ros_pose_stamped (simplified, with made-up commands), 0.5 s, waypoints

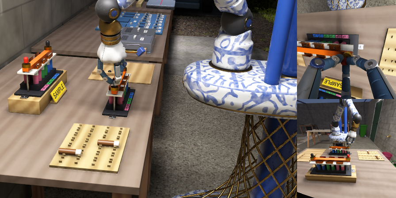R 456 227 120, -4 -27 -96, 51 82 -25, 7, tips 0 -16 147, 6 4 143, -10 4 145. Base. Camera 265 1389 557, 6 -92 -39, -99 -9 5
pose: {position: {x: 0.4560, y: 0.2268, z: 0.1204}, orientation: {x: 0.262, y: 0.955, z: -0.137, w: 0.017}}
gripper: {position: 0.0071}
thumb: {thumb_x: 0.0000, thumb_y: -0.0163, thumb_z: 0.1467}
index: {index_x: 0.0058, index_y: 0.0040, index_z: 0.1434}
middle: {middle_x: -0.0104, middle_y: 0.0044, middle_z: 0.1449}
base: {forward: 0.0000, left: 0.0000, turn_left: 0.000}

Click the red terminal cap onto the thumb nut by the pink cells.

pose: {position: {x: 0.4553, y: 0.2275, z: 0.1172}, orientation: {x: 0.262, y: 0.955, z: -0.137, w: 0.017}}
gripper: {position: 0.0000}
thumb: {thumb_x: 0.0000, thumb_y: -0.0071, thumb_z: 0.1427}
index: {index_x: -0.0044, index_y: -0.0019, index_z: 0.1366}
middle: {middle_x: 0.0003, middle_y: -0.0024, middle_z: 0.1384}
base: {forward: 0.0000, left: 0.0001, turn_left: 0.000}
